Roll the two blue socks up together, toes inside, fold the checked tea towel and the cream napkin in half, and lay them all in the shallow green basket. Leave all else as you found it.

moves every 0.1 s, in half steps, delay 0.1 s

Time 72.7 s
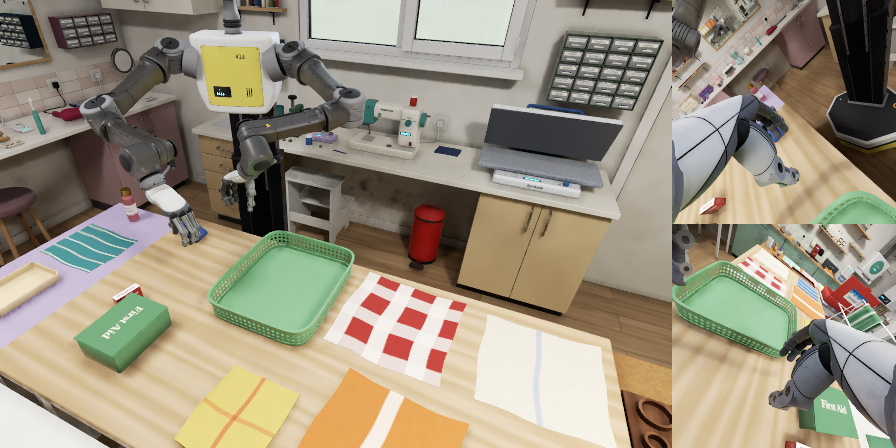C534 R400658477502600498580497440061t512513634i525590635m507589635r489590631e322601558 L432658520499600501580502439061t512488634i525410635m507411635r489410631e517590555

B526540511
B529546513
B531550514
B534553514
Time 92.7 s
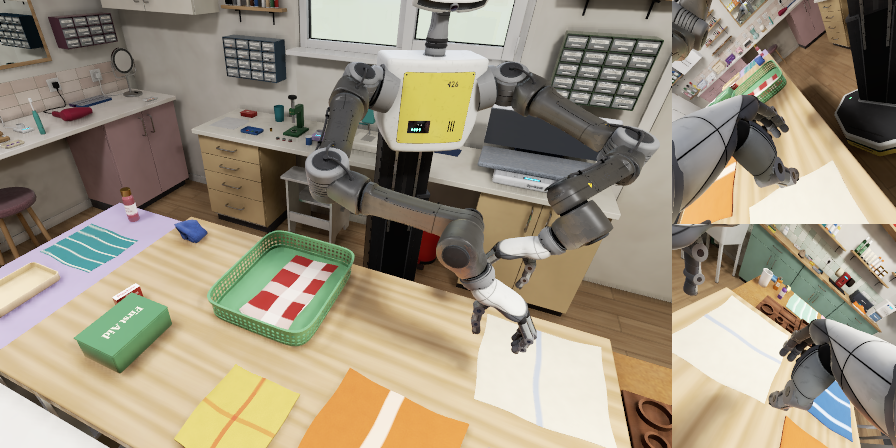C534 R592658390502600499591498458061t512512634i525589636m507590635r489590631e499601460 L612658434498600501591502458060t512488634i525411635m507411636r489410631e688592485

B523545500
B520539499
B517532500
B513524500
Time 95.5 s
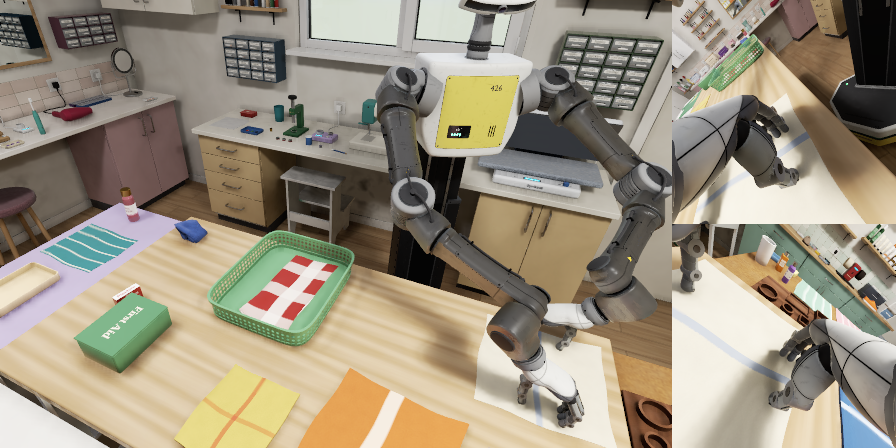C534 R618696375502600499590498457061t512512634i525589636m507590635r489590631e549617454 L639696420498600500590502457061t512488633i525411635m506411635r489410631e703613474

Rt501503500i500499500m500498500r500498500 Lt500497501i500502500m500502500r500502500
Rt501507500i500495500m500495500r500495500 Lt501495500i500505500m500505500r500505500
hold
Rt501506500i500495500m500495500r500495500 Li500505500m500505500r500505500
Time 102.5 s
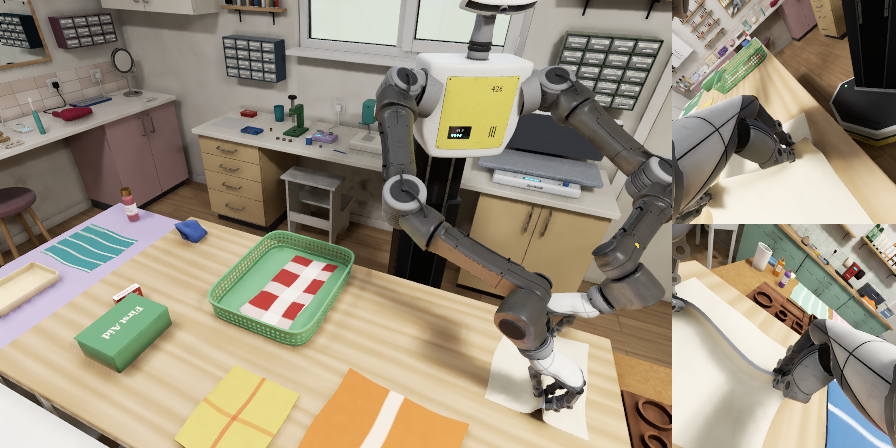C534 R618687375501600500590499457000t516534633i523548633m506550635r489551632e543613452 L639687420500600500590500457000t516462636i525449635m503448636r489449632e707607474

Rt503532487 Lt506457479
Rt503532487 Lt506457479
Rt503531487 Lt506457479
R498480504t503532487e501484492 L498482504t506457479
R496450505t503532487 L497452503t506457479
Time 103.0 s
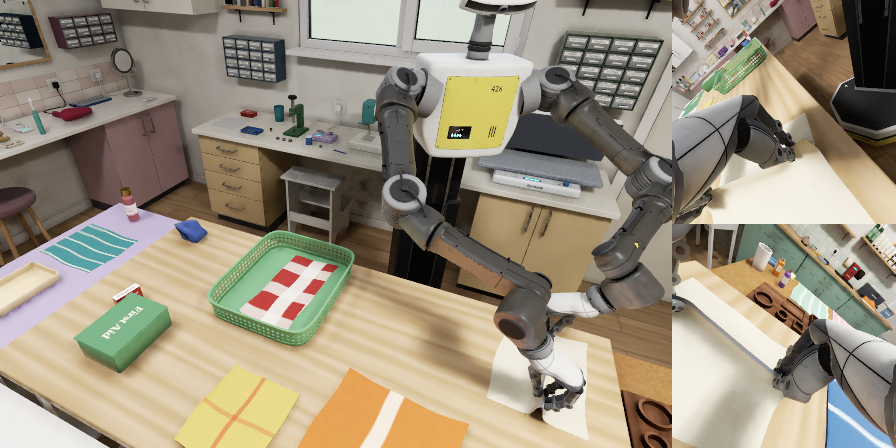C534 R618687375501600500590499457000t516534633i523548633m506550635r489551632e543613452 L639687420500600500590500457000t516461636i525449635m503448635r489450632e707607473

R491424505501500503500t503532487 L493424506t506458479
R485410509t503532487 L487412509501498498500t506458479
R479404512t503532487 L482408511t506458479e511452490
R472406514t503532486 L475408513t506458479e506450487
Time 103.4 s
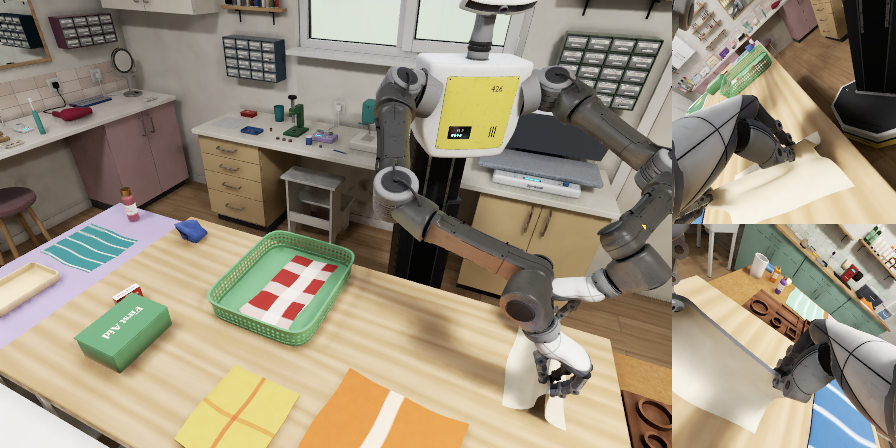C534 R616671376499600500590500457000t516534633i523548634m506550635r489551632e533604450 L637670421500600500590499457000t516461636i525449635m503448635r489450632e712597472

R471412515t503532486 L471414515t506458479
R471418515t503532486 L471420515t506458479
R474432514t503532486 L476434515t506458479
R480446511t503532486 L482448511t506458479
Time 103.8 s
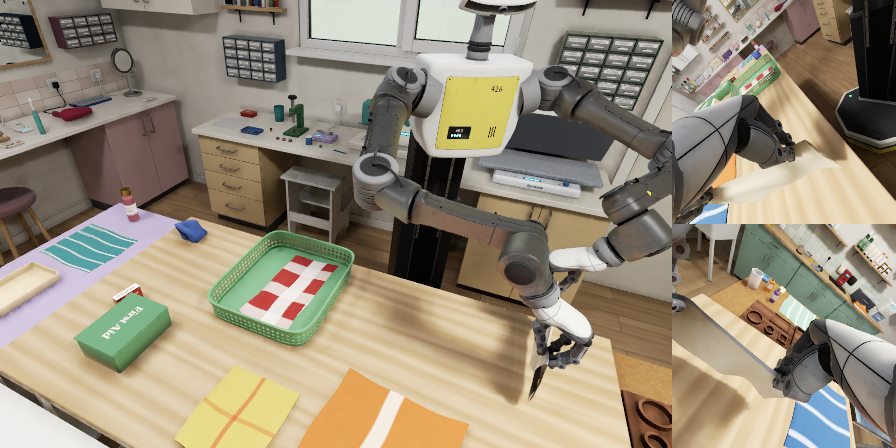C534 R610653379500600500590500457000t516534633i523548634m506550635r489551632e522596449 L631652423501600500590499457000t516461636i525449635m503448635r489450632e713588471

R488464508t503532486 L490466508t506458479
R494482504t503532486 Lt506458479
Rt503532486 Lt506458479
Rt503532486 Lt506458479
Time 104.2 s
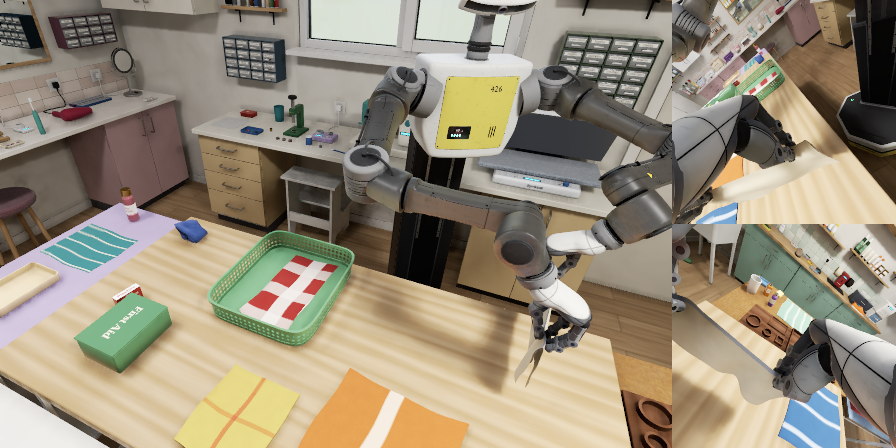C534 R608647380500600500590500457000t516534633i523548633m506550635r489551632e520594449 L629647425501600500590499457000t517461636i525449635m503448635r489450632e713587470

Rt503532486 Lt506458479
Rt503532486 Lt506458479
Rt503532486 Lt506458479
Rt503532486 Lt506458479
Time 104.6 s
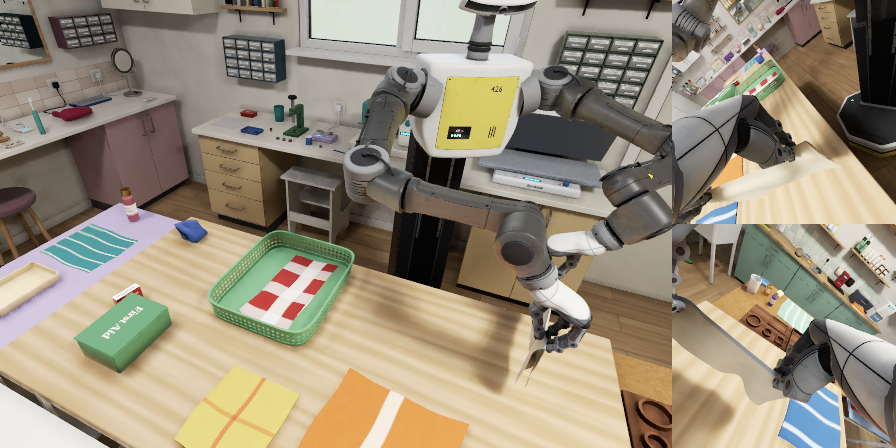C534 R608647380500600500590501457000t516534633i523548633m506550635r489551632e520594449 L629647425500600500590500457000t517461636i525449635m503448635r489450632e713587470

Rt503532486 Lt506458479 B499498498
Rt503532486 Lt506458479 B497492489
Rt503532486 Lt506458479 B493482476
Rt503532486 L489496504t506458479 B488472462
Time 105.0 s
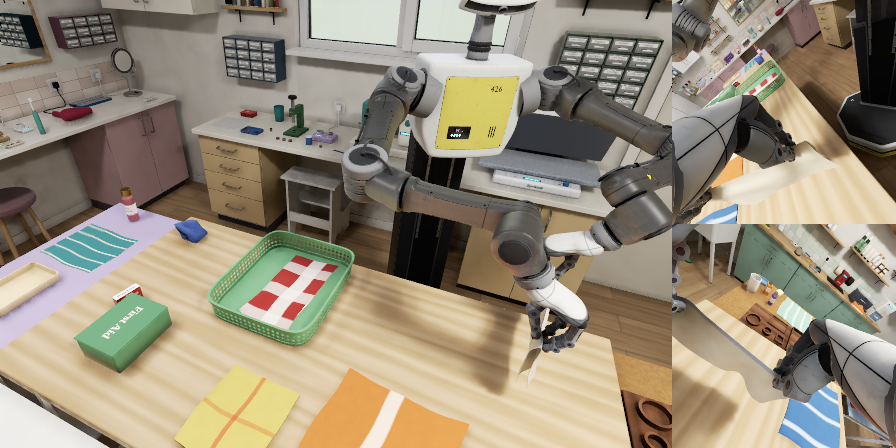C534 R605647380499600500590501456000t516534633i523548633m506550635r489551632e517594451 L627647424500600500590500456000t517461636i525449635m503448635r489450632e710587469

Rt503532486 Lt506458479 B483463449
Rt503532486 Lt506458479 B479456439
Rt503532486 Lt506458479 B477451433
Rt503532486 Lt506458479 B475448428
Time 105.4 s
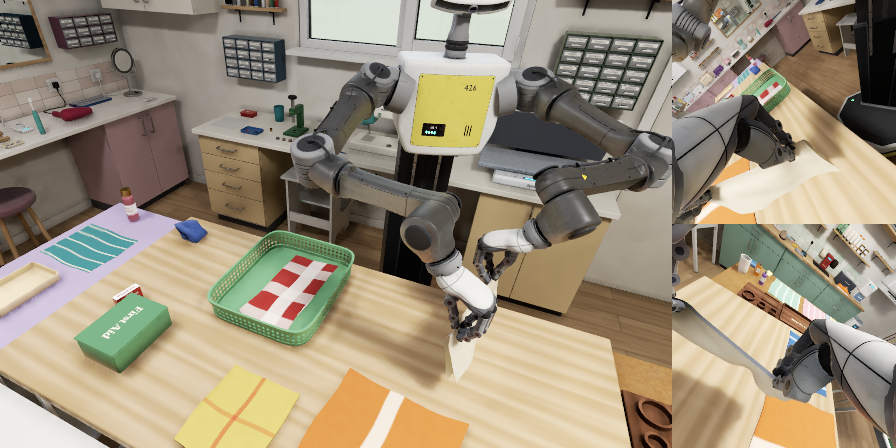C534 R560647387499600501582501443000t516534633i523548633m506550635r489551632e485594471 L588647428500600500582500443000t517461636i525449635m503448635r489450632e678587460

Rt503532486 Lt506458479 B475448427
Rt503532486 Lt506458479 B476450430
Rt503532486 Lt506458479 B479453436
Rt503532486 Lt506458479 B482459444
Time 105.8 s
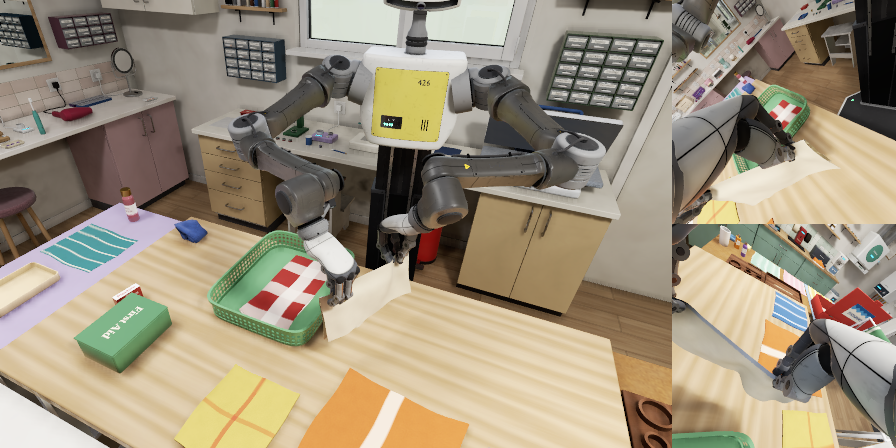C534 R492647414500600501566500425000t516534633i523548633m506550635r489551632e436594517 L530647447501600500567500425000t517461636i525449635m503448635r489450632e620587456

Rt503532486 Lt506458479 B485468455
Rt503532486 Lt506458479 B489477467
Rt503532486 Lt506458479 B495487482
Rt503532486 Lt506458479
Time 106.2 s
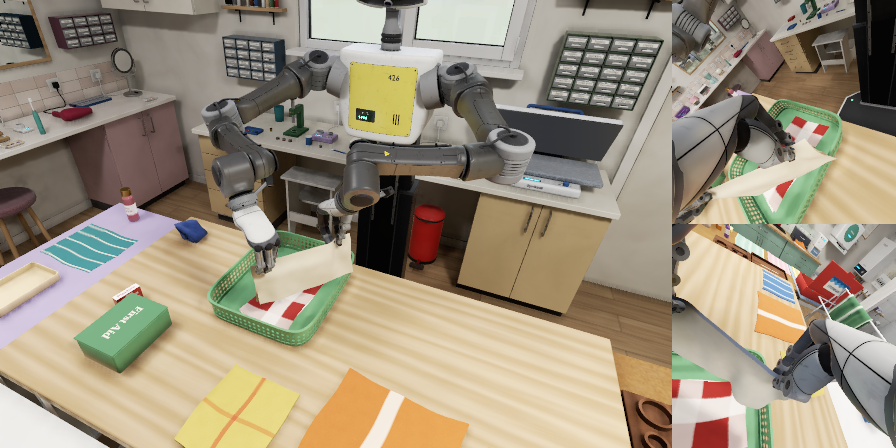C534 R461647434500600500557500418000t516534633i523548633m506550635r489551632e421594537 L502647462501600500557499418000t517460636i525449635m503448635r489450632e598587459

Rt503532486 Lt506458479
Rt503532486 Lt506458479
Rt503532486 Lt506458479
Rt503532486 Lt506458479
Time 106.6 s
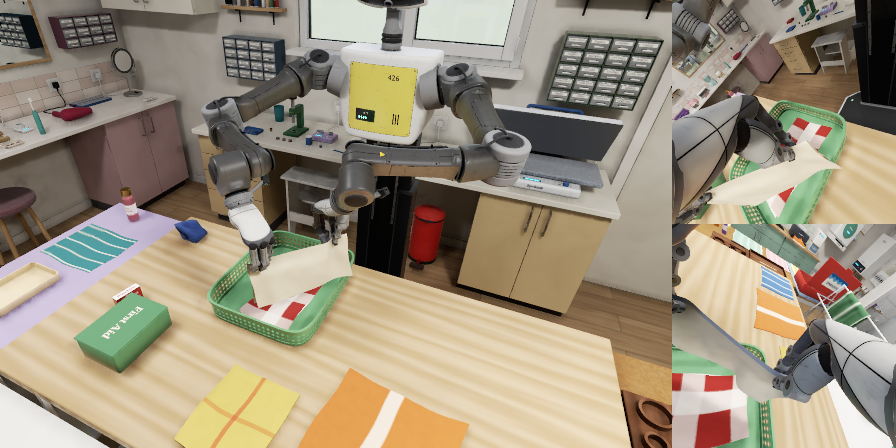C534 R462647433500600501556501417000t516534633i523548633m506550635r489551632e421594537 L502647461500600500557500418000t517460636i525449635m503448635r489450632e597587459

R497496507t503532486 Lt506458479
Rt503532486 Lt506458479
Rt503532486 Lt506458479
Rt503532486 Lt506459479
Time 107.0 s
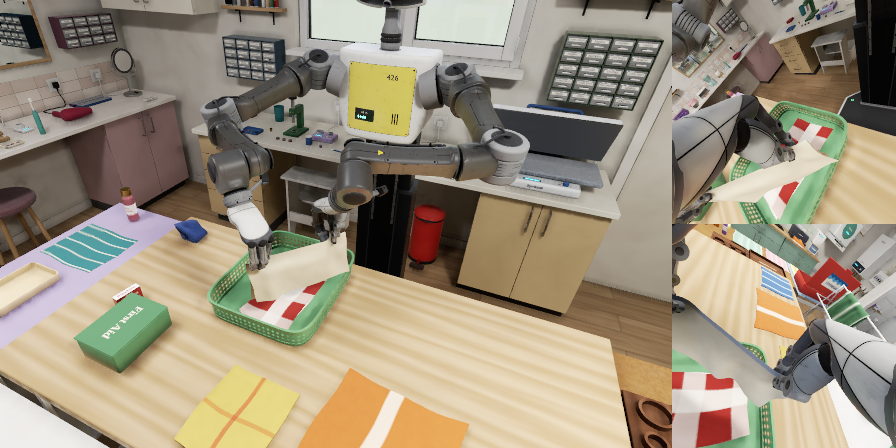C534 R461647433500600501556500417000t516534633i523548633m506550635r489551632e421594538 L502647462500600500557500418000t517460636i525448635m503448635r489450632e597587459

Rt503532486 Lt506459479
Rt503532486 Lt506458479
Rt503532486 Lt506458480
Rt503532486 Lt506459480
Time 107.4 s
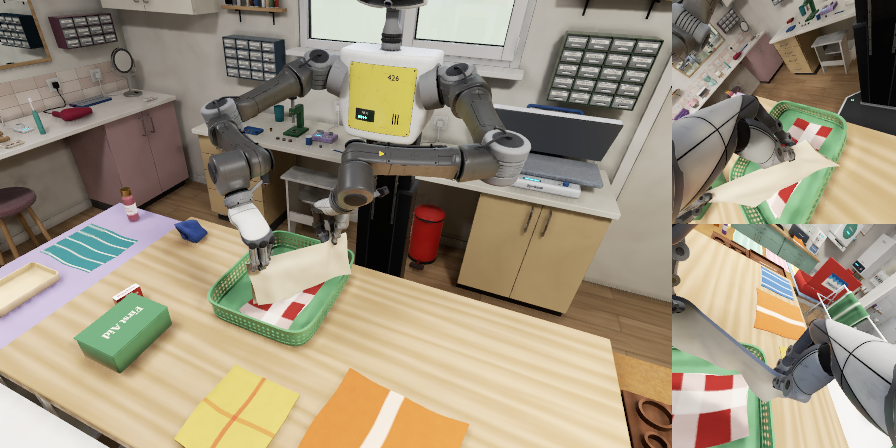C534 R461647433500600501556501417000t516534633i523548633m506550635r489551632e421594537 L502647461500600500557500418000t517460636i525449635m503448635r489450632e597587459

R501498503t503532486 L501498503t506459480
Rt503532486 Lt506459479
Rt503532486 Lt506459479
Rt503532486 Lt506459479
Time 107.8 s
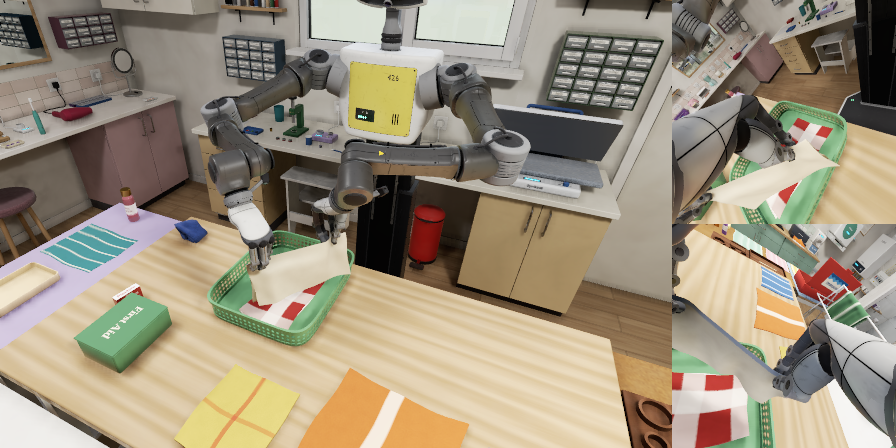C534 R461647433500600501556501417000t516534633i523548633m506550635r489551632e421594538 L502647461500600500557500418000t517460636i526448635m503448635r489450632e597587459

Rt503532486 Lt506459479
Rt503532486 Lt506459479
Rt503532486 Lt506459480
Rt503532486 Lt506459480
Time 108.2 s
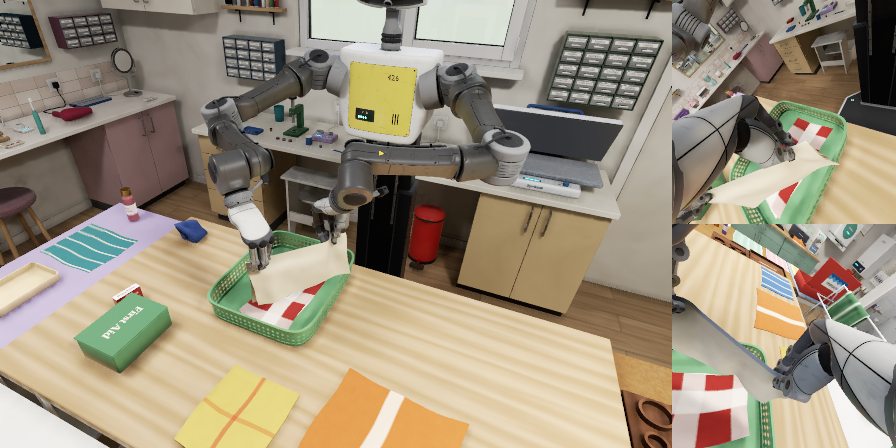C534 R461647433500600501556501417000t516534633i523548633m506550635r489551632e421594538 L502647461500600500557500418000t517460636i526448635m503448635r489450632e597587459

Rt503532486 Lt506459479
Rt503532486 Lt506459479
Rt503532486 Lt506459479
Rt503532486 Lt506459480
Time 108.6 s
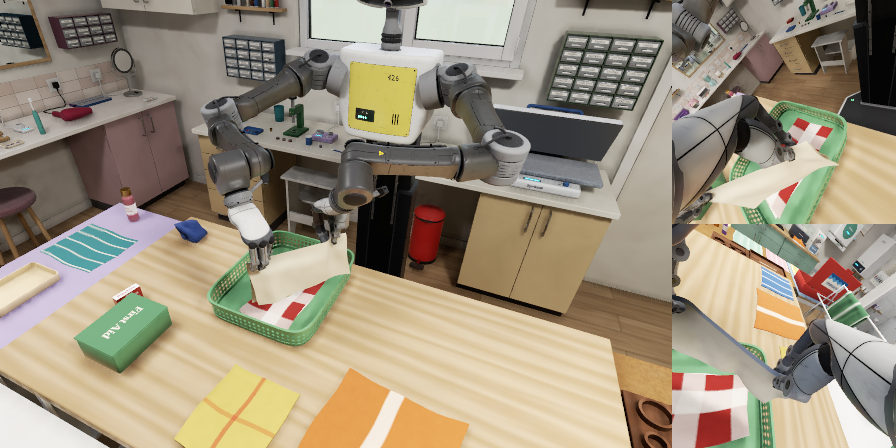C534 R461647433500600501556501417000t516534633i523548633m506550635r489551632e421594538 L502647461500600500557500418000t517460636i526448635m503448635r489450632e597587459

Rt503532486 Lt506459480
Rt503532486 Lt506459479
Rt503532486 Lt506459479
Rt503532486 Lt506459479
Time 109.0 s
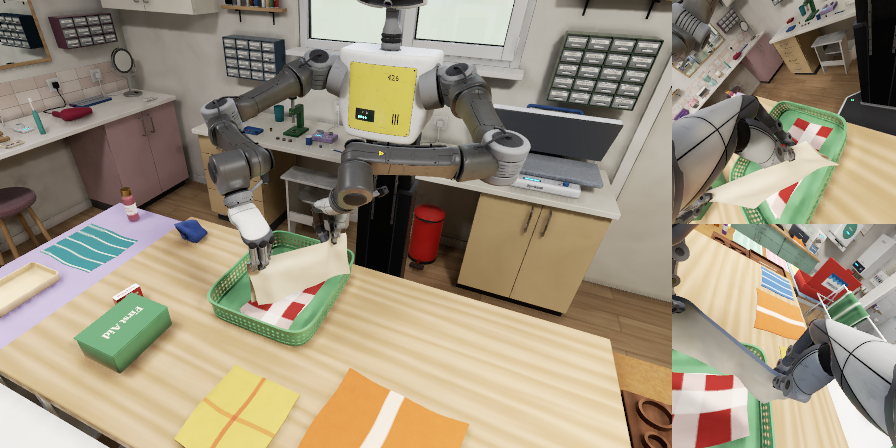C534 R461647433500600501556501417000t516534633i523548633m506550635r489551632e421594538 L502647461500600500557500418000t517460636i526448635m503448635r489450632e597587459

Rt503532486 Lt506459480
Rt503532486 Lt506459480
Rt503531486 Lt506459479
Rt503531486 Lt506459479r500499500
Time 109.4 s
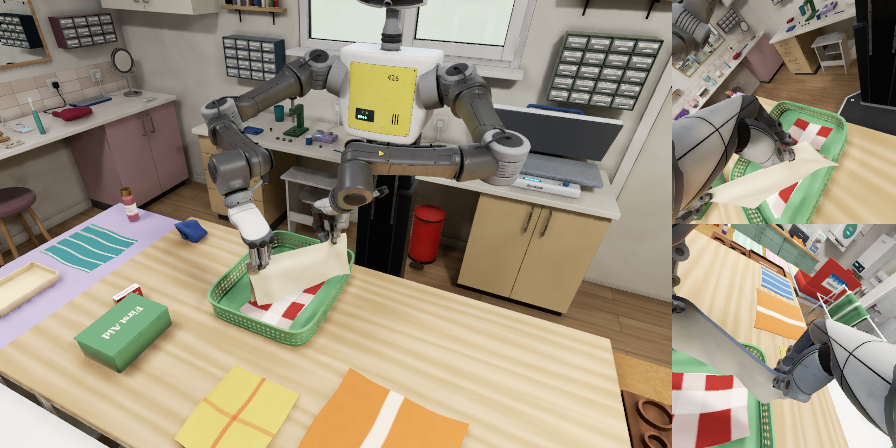C534 R461647433500600501556501417000t516534633i523548633m506550635r489551632e421594538 L502647461500600500557500418000t517460636i526448635m503448635r489450632e597587459

Rt503531487 Lt506459479
Rt503531487 Lt506459479
Rt503531487 Lt506459480
Rt503531487 Lt506459480
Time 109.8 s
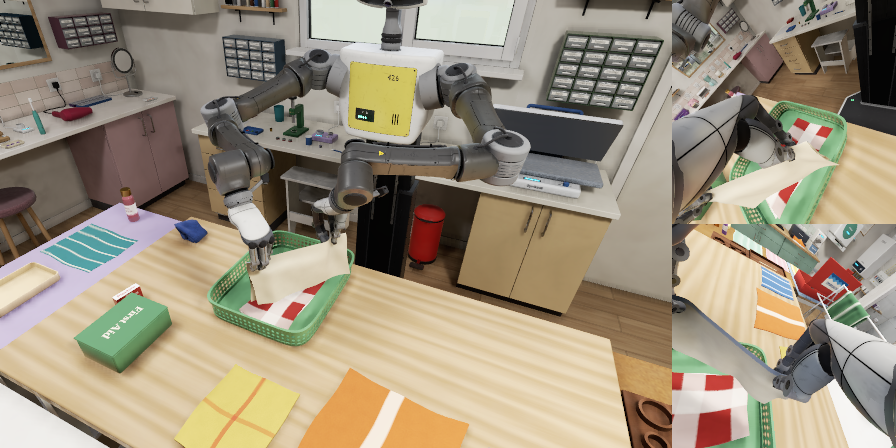C534 R461647433500600501556501417000t516535633i523548633m506550635r489551632e421594538 L502647461500600500557500418000t517460636i526448635m503448635r489450631e597587459

Rt503531487 Lt506459479
Rt503531487 Lt506459479
Rt503531487 Lt506459480
Rt503531487 Lt506459480
